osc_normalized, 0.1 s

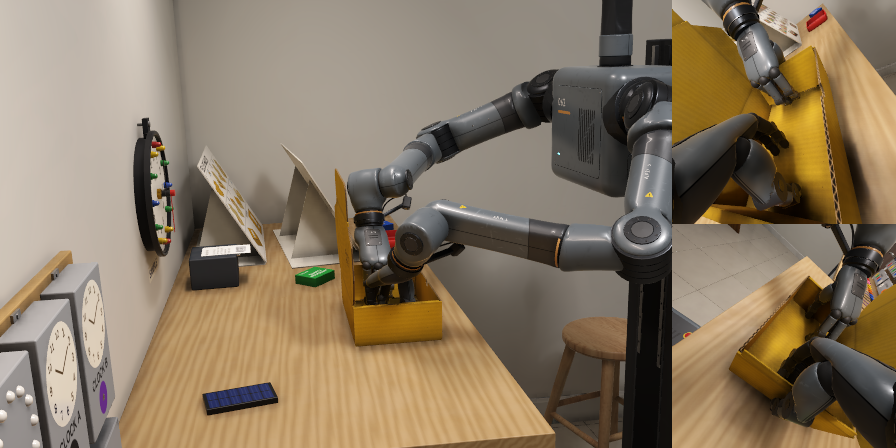R 542 -26 828, 0 -23 -97, 5 97 -23, 29, tips 16 26 123, 26 71 124, 6 71 124, -13 41 59. L 552 143 818, 1 0 -100, -45 89 0, 53, tips 16 -13 123, 27 -83 124, 6 -82 124, -13 -41 63. Base. Camera 812 1452 1331, -12 -97 -23, -99 13 -5

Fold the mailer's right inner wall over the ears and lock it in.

[0.000, 0.000, 0.000, 0.000, 0.000, 0.000, 0.71, 0.000, 0.019, 0.000, 0.000, -0.007, 0.000, 0.000, -0.007, 0.000, -0.001, 0.008, -0.011, 0.000, 0.000, 0.000, 0.000, 0.000, 0.000, -0.14, 0.000, 0.000, 0.000, 0.000, 0.000, 0.000, 0.000, 0.000, 0.000, 0.000, 0.000, 0.000, 0.000, 0.000, 0.000]
